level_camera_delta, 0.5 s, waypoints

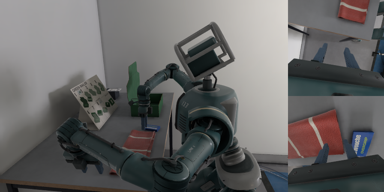R -27 550 1163, -4 99 -15, 20 15 97, 44. L -202 458 648, 9 90 42, 98 -1 -19, 50. Base. Camera 600, -2 30 95, 100 5 0

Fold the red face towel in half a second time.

R501533500500500501500 L500501500 B500500500
